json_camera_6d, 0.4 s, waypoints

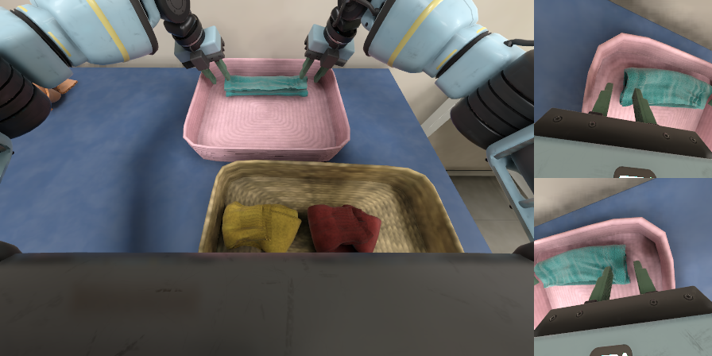R 128 -306 532, -26 19 95, 97 8 25, 38. L -141 -301 531, 26 19 95, 97 -10 -24, 35. Base. Head 0 61. Camera 375, 0 -48 -88
{"right": {"position": [0.128, -0.306, 0.532], "rotation": [0.024, -0.978, 0.206, 0.965, 0.077, 0.250], "gripper": 0.038}, "left": {"position": [-0.141, -0.301, 0.531], "rotation": [-0.054, -0.976, 0.209, 0.965, -0.105, -0.240], "gripper": 0.035}, "base": [0.000, 0.000, 0.000], "head": [0.001, 1.066]}

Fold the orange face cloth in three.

{"right": {"position": [0.128, -0.313, 0.479], "rotation": [0.029, -0.978, 0.207, 0.966, 0.080, 0.246], "gripper": 0.038}, "left": {"position": [-0.141, -0.316, 0.482], "rotation": [-0.053, -0.977, 0.207, 0.965, -0.103, -0.240], "gripper": 0.038}, "base": [0.000, 0.000, 0.000], "head": [0.001, 1.065]}
